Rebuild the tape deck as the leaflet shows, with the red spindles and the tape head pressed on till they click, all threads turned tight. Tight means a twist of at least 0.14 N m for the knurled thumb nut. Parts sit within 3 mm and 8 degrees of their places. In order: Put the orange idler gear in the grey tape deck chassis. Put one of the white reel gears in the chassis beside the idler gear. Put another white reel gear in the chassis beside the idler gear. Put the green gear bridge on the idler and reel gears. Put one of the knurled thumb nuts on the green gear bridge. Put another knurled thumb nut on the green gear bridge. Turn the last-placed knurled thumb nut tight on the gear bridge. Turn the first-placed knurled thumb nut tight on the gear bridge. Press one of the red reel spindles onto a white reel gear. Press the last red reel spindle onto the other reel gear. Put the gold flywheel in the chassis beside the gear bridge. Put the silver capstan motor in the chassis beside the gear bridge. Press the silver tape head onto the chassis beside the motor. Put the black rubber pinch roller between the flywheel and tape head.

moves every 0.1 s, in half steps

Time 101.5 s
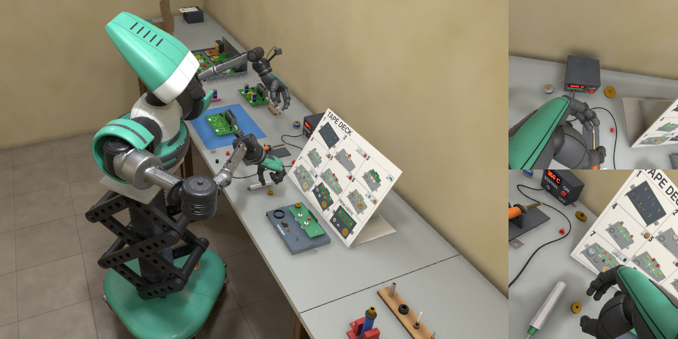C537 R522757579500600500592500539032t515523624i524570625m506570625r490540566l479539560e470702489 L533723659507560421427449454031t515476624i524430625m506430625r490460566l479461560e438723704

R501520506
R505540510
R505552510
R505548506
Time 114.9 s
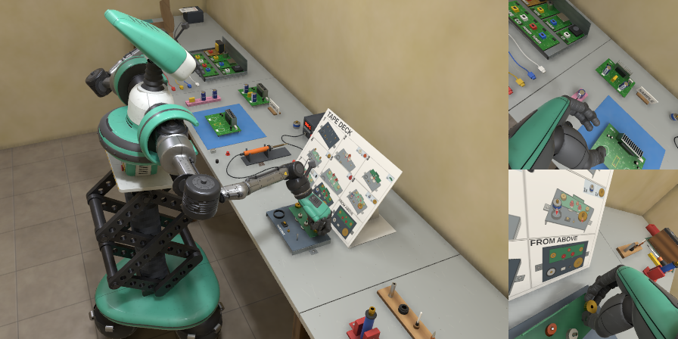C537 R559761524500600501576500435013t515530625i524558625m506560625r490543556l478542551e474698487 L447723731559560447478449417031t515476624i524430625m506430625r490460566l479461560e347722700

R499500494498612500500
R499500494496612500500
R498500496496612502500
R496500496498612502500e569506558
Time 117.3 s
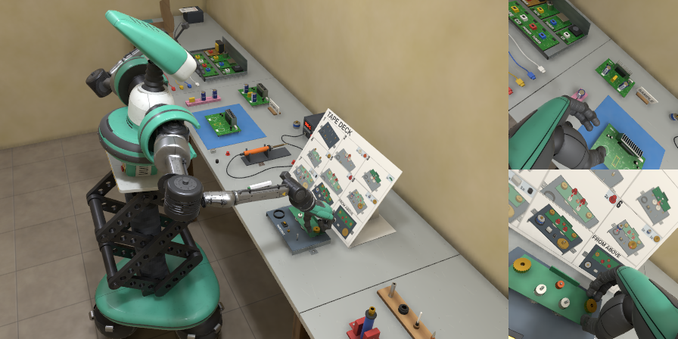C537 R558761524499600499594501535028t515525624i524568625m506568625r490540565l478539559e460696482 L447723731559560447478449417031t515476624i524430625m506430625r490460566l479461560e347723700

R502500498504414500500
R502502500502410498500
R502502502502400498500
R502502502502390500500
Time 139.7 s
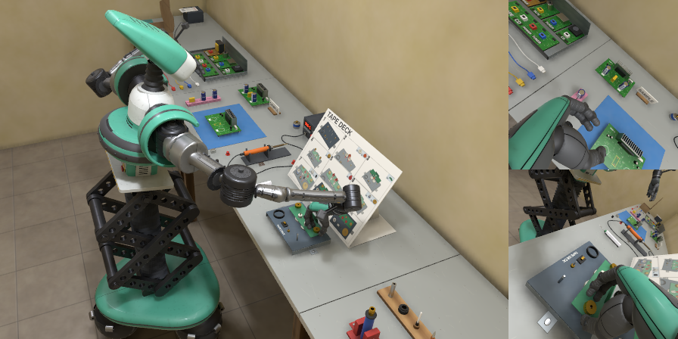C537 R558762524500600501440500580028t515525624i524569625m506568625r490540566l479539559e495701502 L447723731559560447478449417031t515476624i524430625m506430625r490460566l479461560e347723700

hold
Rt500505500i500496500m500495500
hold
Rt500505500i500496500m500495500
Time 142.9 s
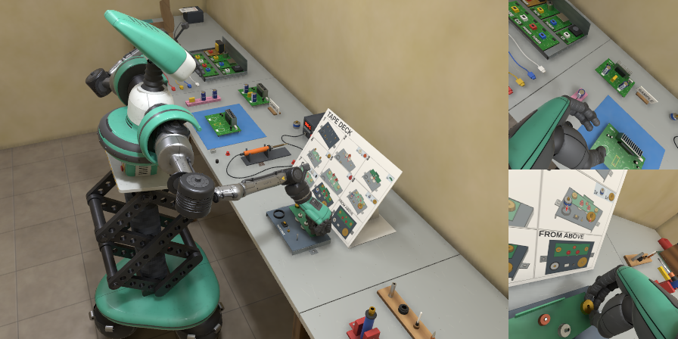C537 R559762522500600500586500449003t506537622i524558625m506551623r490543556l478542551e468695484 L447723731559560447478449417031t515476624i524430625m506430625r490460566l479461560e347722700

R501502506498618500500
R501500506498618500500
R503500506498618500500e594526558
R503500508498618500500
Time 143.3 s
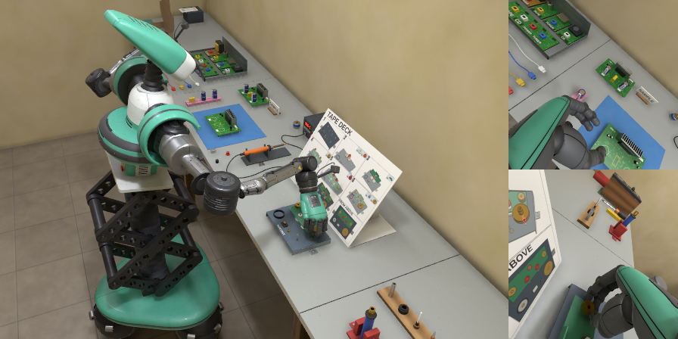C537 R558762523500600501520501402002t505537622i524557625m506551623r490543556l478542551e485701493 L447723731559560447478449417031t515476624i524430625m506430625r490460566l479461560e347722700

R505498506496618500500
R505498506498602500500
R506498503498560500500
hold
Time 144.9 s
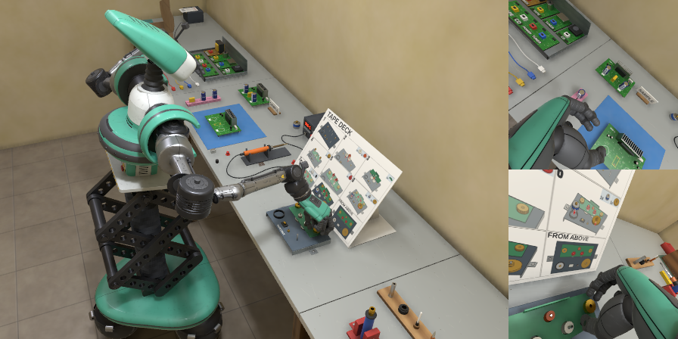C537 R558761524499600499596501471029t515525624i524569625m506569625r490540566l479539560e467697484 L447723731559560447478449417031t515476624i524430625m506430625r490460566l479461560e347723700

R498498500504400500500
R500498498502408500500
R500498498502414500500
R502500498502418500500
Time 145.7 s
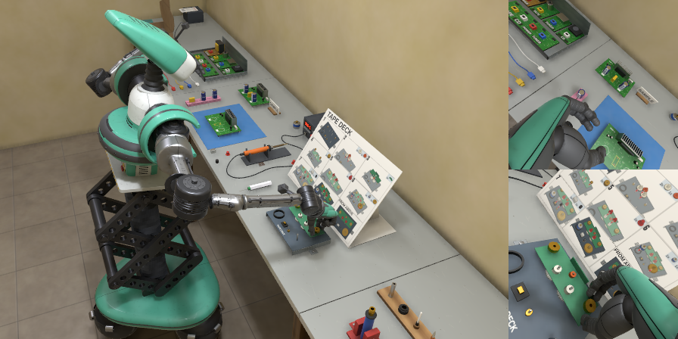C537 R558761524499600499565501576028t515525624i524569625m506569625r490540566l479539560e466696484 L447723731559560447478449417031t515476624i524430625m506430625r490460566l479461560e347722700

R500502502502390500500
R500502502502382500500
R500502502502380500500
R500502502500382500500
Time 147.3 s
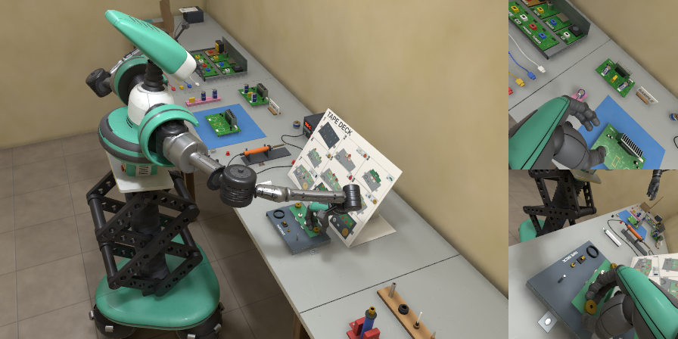C537 R558762524500600500441500580019t515527624i524562625m506561625r490540566l479539560e495701502 L447723731559560447478449417031t515476624i524430625m506430625r490460566l479461560e347722700

Ri500496500m500495500
Ri500496500m500495500
Ri500496500m500501500
Ri500495500m500501500
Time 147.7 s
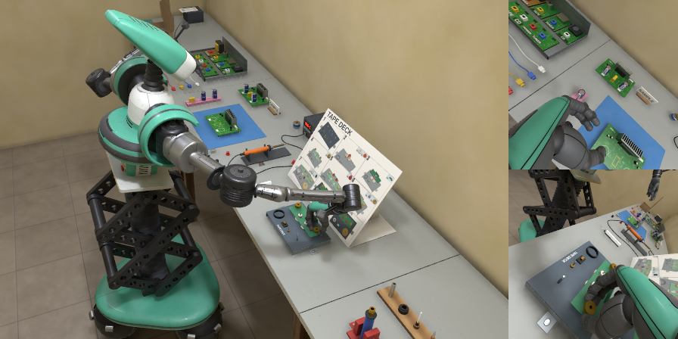C537 R558762525500600500440500580017t515526624i524558626m506559626r490540566l479539560e495701502 L447723731559560447478449417031t515476624i524430625m506430625r490460566l479461560e347722700

Rt500504499i499499499m500498499
Rt501509498i499497498m500494498r500500498l500500498
Rt501514496i498495497m499492497r500500497
R500500498500506500500t501510498m499494498l501500497
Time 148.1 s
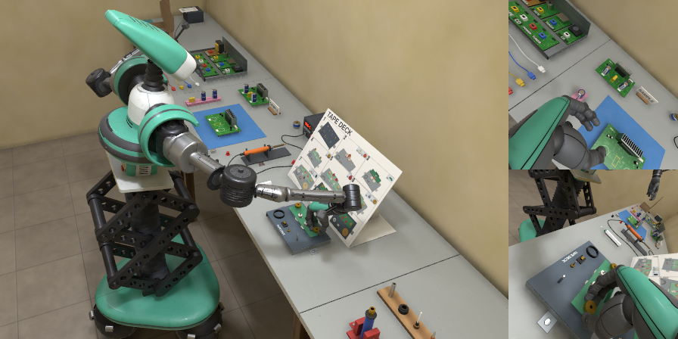C537 R558762524500600500441500580015t515528624i524558625m506558625r490540565l479539558e495701502 L447723731559560447478449417031t515476624i524430625m506430625r490460566l479461560e347722700

R500500500500542500500i499495499r500500497l501501497
R500500502498584500500r500500497
R500500500498610500500t501511498r500500497l500500498
R502502500500618500500t501513497i499494498m500494497r500500497l500500498
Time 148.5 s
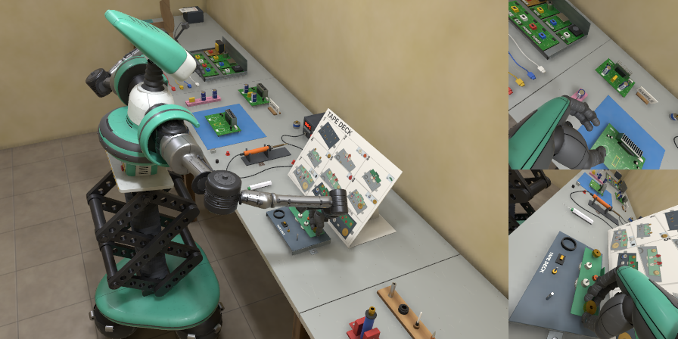C537 R558762525500600499495501600014t514529624i524558625m506558625r490540561l479540555e485700493 L447723731559560447478449417031t515476624i524430625m506430625r490460566l479461560e347722700

R502502502500620500500t501514496m500493497l500500498
R504502502500618498500m500492497r500501497l500501498
R504502500500608498500t503514496l500501498e423488469
R502502500500596498500t507514496m500493497l500501498
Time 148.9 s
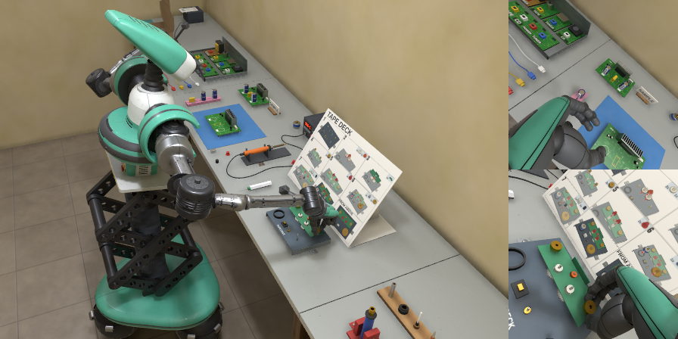C537 R559762524500600499567501574013t508529624i524558625m506556625r490541558l479541552e468697484 L447723731559560447478449417031t515476624i524430625m506430625r490460566l479461560e347723700

R500502500500588500500t510514497i498494498r500501498
R498502502500584500500t513514497i498493498l500501499
R496502504500584500500t510512497i498494498r499501499
R495502507500584500500
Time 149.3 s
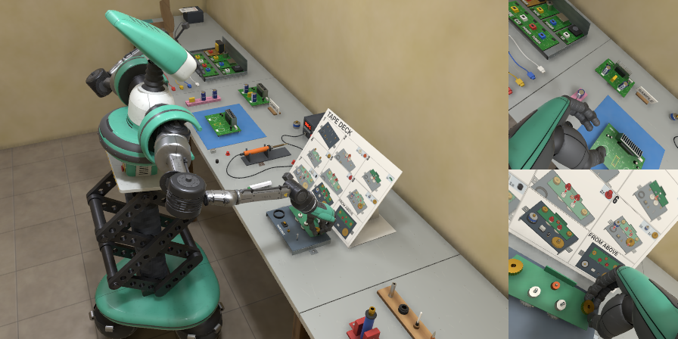C537 R560762523500600500597501524008t507533622i524558625m506553623r490542556l478542551e462694483 L447723731559560447478449417031t515476624i524430625m506430625r490460566l479461560e347723700

R496502504500590500500e512508503
R498502504498594500500
R498502504498602500500t508509498r500501499
R498502504498610500500
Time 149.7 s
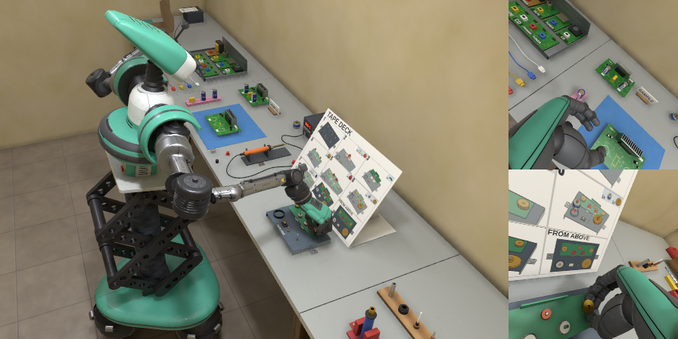C537 R559762523499600501594501467008t507533622i523558625m506554624r490542556l478542551e466695484 L447723731559560447478449417031t515476624i524430625m506430625r490460566l479461560e347723700

R500502504498618500500
R500502504496620500500
R500502504496618500500
R502500504498618500500e590518560
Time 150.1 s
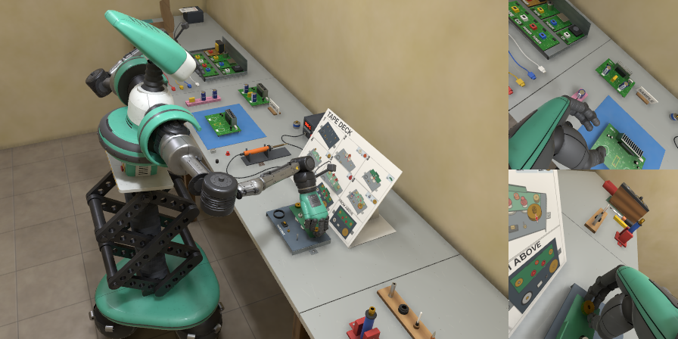C537 R558762523500600501530501405008t506533622i523558625m506553623r490543556l478542551e483700492 L447723731559560447478449417031t515476624i524430625m506430625r490460566l479461560e347723700

R502500504498618500500
R502498504498616500500
R504500502498582502500
R506500501498538502500
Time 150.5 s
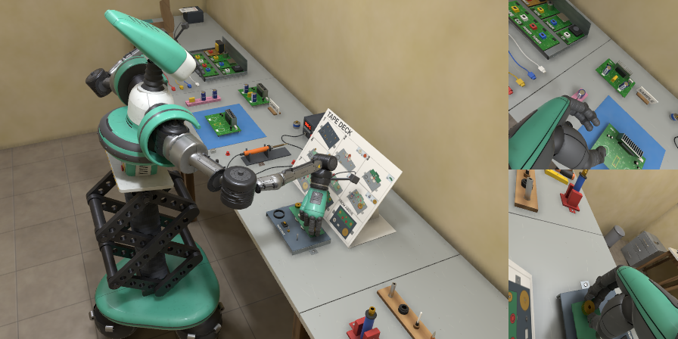C537 R558762523500600500465500406008t506533622i523558625m506554624r490543556l478542551e495703502 L447723731559560447478449417031t515476624i524430625m506430625r490460566l479461560e347722700

hold
hold
R506494501t507508499i499494498
R509488505500492498500t503503499i500498499m500499499e504488502
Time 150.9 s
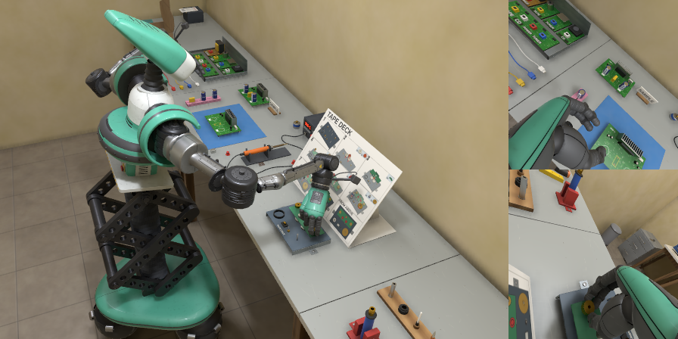C537 R557762524499600500464500407008t506533622i524558625m506554624r490543556l478542551e496703503 L447723731559560447478449417031t515476624i524430625m506430625r490460566l479461560e347722700

R509490505500454498500t500499500i500501500m500501500e484484483
R506492503502412500500t500498500e458484460
R504494504502388500500t500498500i500501500m500500499
R502498504502382500500t500498500i500502500m500500499
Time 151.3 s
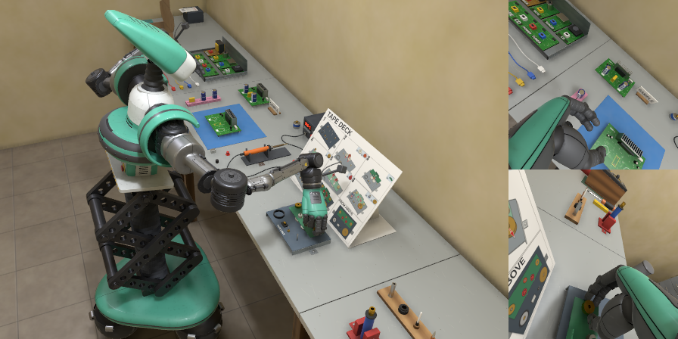C537 R558761524500600500513500401013t505531622i524561626m506558625r490543556l478542551e489700496 L447723731559560447478449417031t515476624i524430625m506430625r490460566l479461560e347722700

R500498504502382500500t501495500i500505500m500503499r500500501
R500498502502382500500t505494501i499508499m500509499r500499502l500500503
R498498502502382500500t507496502i500506500m500510500r500498506l500499503
R498500500502384500500t507498502i500503500m501509501r500499504l501498506e410488464
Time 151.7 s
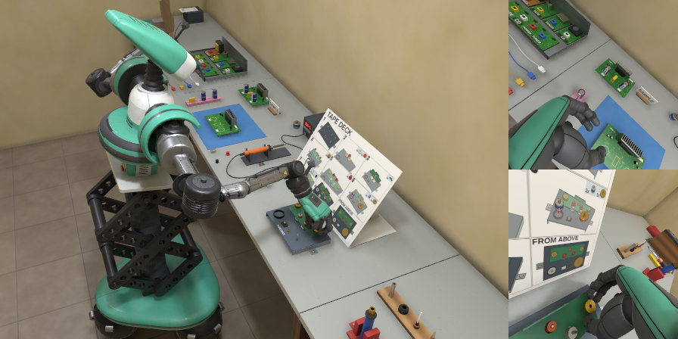C537 R558761524499600500583501444027t510525623i523568625m506566624r490541558l478541553e471697486 L447723731559560447478449417031t515476624i524430625m506430625r490460566l479461560e347722700

R498500500502392500500m500503501r500499506l501499503
R498500500502400500500m500499501r500499505
R500502498502408500500t502500500m500498500l500500502
R502502498504414500500r500500502
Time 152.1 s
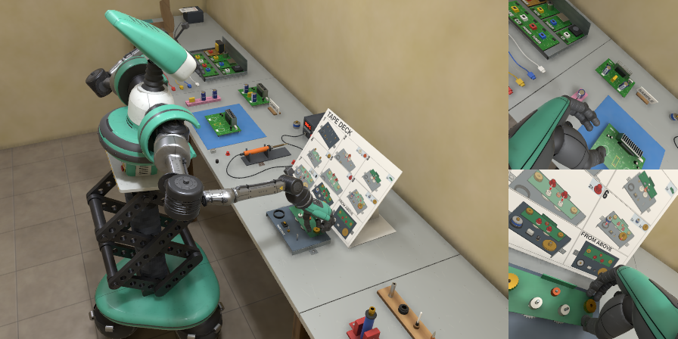C537 R558761524499600499598501520028t514525624i524568626m506569625r490540565l478540557e460695482 L447723731559560447478449417031t515476624i524430625m506430625r490460566l479461560e347723700

R502502498504418500500r500500501
R502502498502418500500l500500501
R502502500502416500500
R502502500502412500500
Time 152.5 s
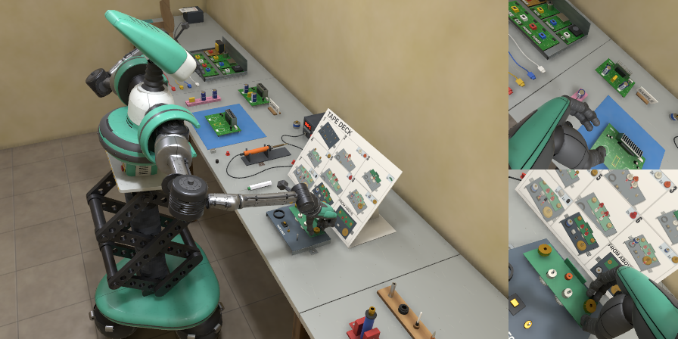C537 R558761524500600500571501571028t515525624i524568626m506568625r490540566l478540558e463696483 L447723731559560447478449417031t515476624i524430625m506430625r490460566l479461560e347723700

R500502502502402500500
R500502502502390500500l501499501
R500500502502384500500
R500502502502386500500
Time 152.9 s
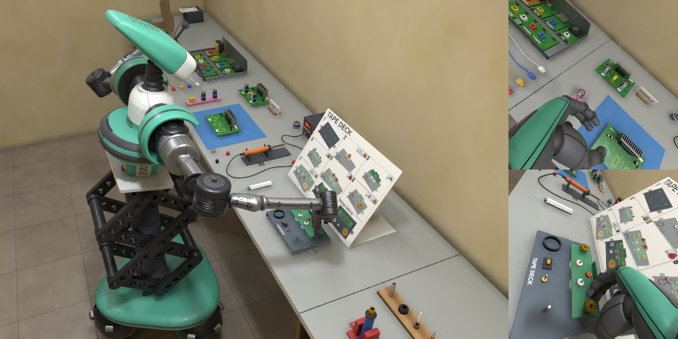C537 R558762524501600500502500600028t515525624i524568626m506567625r490540566l479539559e478699489 L447723731559560447478449417031t515476624i524430625m506430625r490460566l479461560e347723700

R498502502500422500500
hold
R498502500498494502500m500502501
R498500498
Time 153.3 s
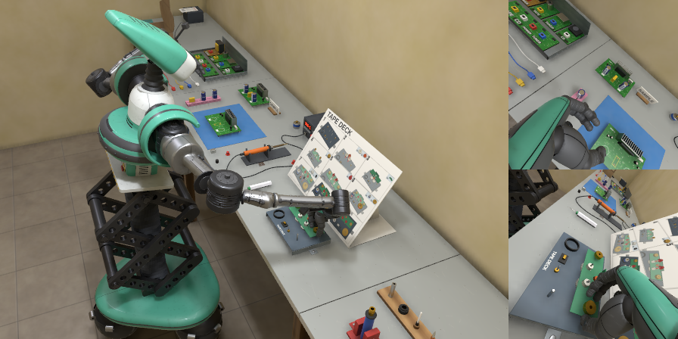C537 R558762525500600501478499598028t515525624i524568625m506568625r490540566l479539559e486700494 L447723731559560447478449417031t515476624i524430625m506430625r490460566l479461560e347723700

hold
Rt500502500i500497500m500498500
Rt500505500i500495500m500495500
Ri500494500m500495500
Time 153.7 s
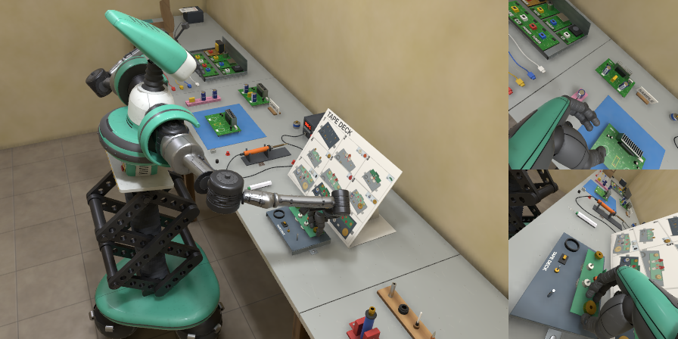C537 R558762525500600500478500598023t515527624i524565626m506565625r490540566l479539559e486700494 L447723731559560447478449417031t515476624i524430625m506430625r490460566l479461560e347723700

Rt500505500i500494500m500495500
Rt500499500i500494500m500495500
Ri500494500m500495500
Ri500494500m500495500
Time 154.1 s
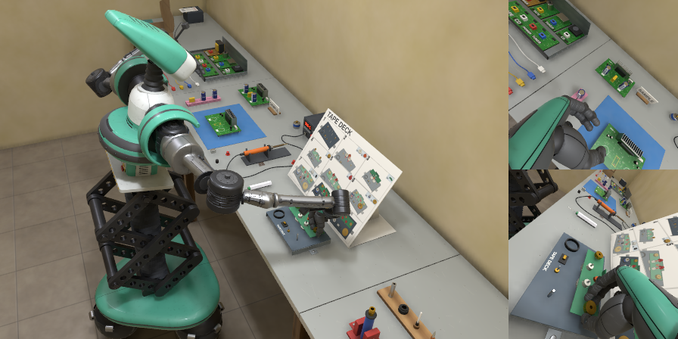C537 R558762524500600500478500598018t515527625i524559626m506561626r490540566l479539559e486700494 L447723731559560447478449417031t515476624i524430625m506430625r490460566l479461560e347723700

Rt500502500i500497500m500499500
Rt500508498i499497498m500498498
Rt501514496i499495497m500496497r500500497l500500498
R500502498500504500500t501514496i499494497m500494497l501500497
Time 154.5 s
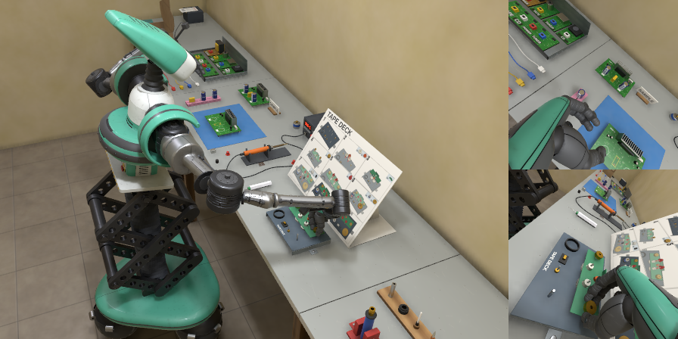C537 R558762524500600500478500598015t515529624i524558625m506559625r490540565l479539559e486700494 L447723731559560447478449417031t515476624i524430625m506430625r490460566l479461560e347723700

R500502500498540500500t501510497i499495498m499495498r500500497
R500502502498584500500t500509498r500500497l501501497
R500502502498612498500t501511497i498495498r500500497
R502502500500618498500t502513497m500494498l500500498
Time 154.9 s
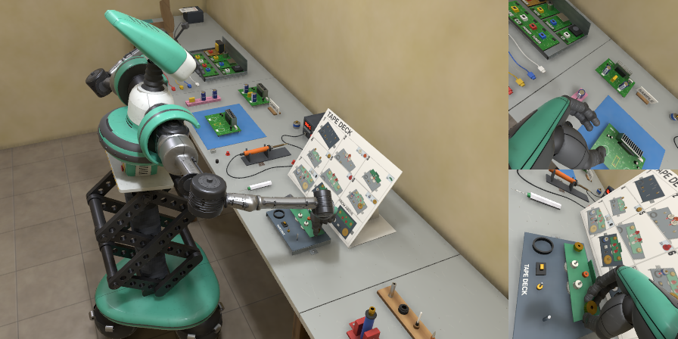C537 R558762525499600499526501597014t513529624i524557625m506559625r490540561l479540555e475698487 L447723731559560447478449417031t515476624i524430625m506430625r490460566l479461560e347723700

R504502500500608498500t504515496i499494498r500500497l500500498e423488469
R504502500500594500500l500500498
R504502500500586500500t504514496m500493497r500501497l500501498
R504502500500584498500l500501498
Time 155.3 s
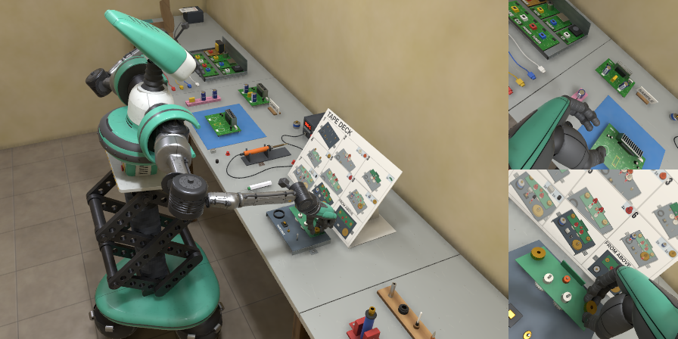C537 R559762525499600500586501551013t514529624i524556625m506559625r490540558l479540553e463695483 L447723731559560447478449417031t515476624i524430625m506430625r490460566l479461560e347722700

R502502500500582498500
R502502500500582500500
R502502498498588500500r500501499l500501499
R502502498498592500500
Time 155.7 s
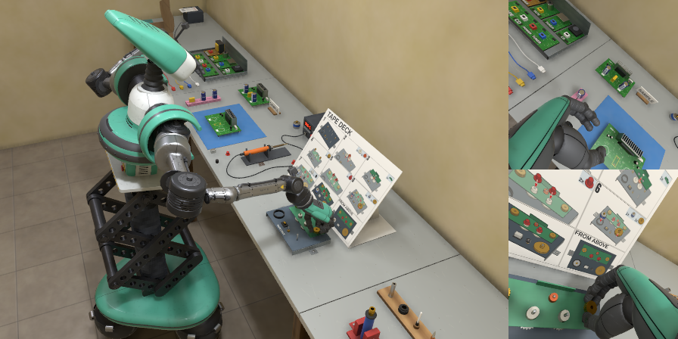C537 R559762524499600500600501494013t514529624i524556625m507559625r490541557l478541551e462694483 L447723731559560447478449417031t515476624i524430625m506430625r490460566l479461560e347722700

R502502496498602498500
R502502496498612500500r499502499
R502502496496618500500
R500502496496618500500
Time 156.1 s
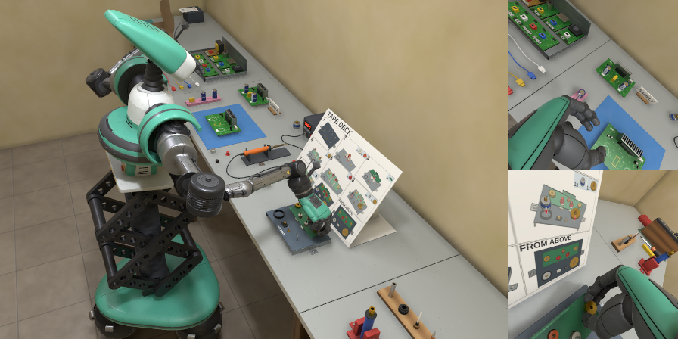C537 R559762524500600501575501433013t514529624i524556625m507559625r490542556l478542551e474697487 L447723731559560447478449417031t515476624i524430625m506430625r490460566l479461560e347722700

R500502496496618500500
R498502496498618502500e588520558
R498500496498620502500
R498500496496618502500t505514496
